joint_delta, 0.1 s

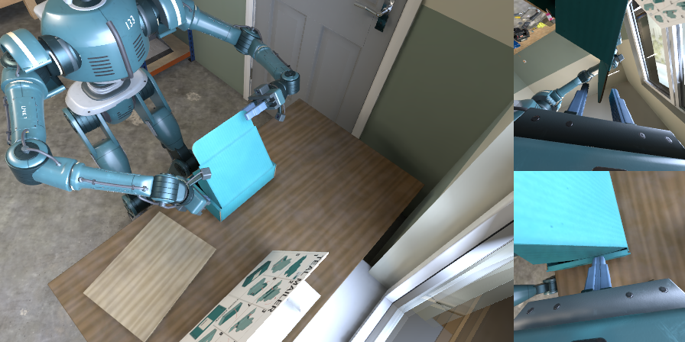R joints 86 29 -98 71 115 -60 -56, 563 -69 82, 1 51 -86, 100 -1 1, 0. L joints 43 48 -38 85 146 -69 62, 497 153 228, 1 -100 0, 78 1 62, 38. Torso joints 361. Base. Camera 997 -361 986, -37 43 -82, 71 70 5

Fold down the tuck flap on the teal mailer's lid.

R497498498497498501499501 L501499499499500500501500 B500500500
